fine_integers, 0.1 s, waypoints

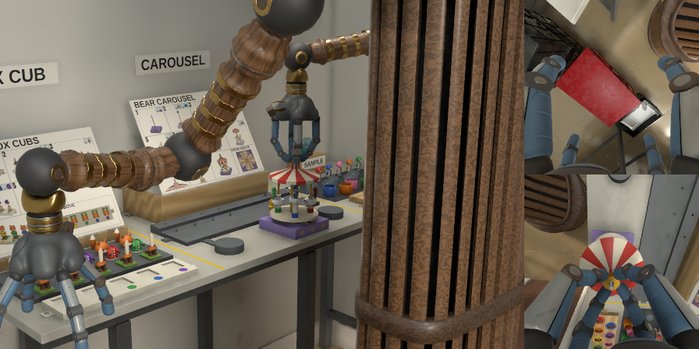R 563 -234 1018, 0 0 -100, 80 -60 0, 22, tips 0 -21 178, 21 -3 178, 4 21 178, -21 6 179. L 249 652 901, 0 0 -100, 0 -100 0, 195, tips 0 110 179, 110 0 179, 0 -110 179, -110 0 179. Base. Camera -886 1140 1487, 73 -63 -25, -65 -76 0
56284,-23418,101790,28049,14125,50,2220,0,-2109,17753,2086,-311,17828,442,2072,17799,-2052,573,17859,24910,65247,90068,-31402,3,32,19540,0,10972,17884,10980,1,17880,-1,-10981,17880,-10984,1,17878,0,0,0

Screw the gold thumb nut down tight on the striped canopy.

56257,-23400,101799,27828,14529,-14,2602,0,-2378,17662,2273,-561,17755,585,2352,17725,-2152,673,17859,24886,65257,90070,-31405,-1,19,19540,0,10972,17884,10980,1,17880,-1,-10981,17880,-10984,1,17878,0,30,1
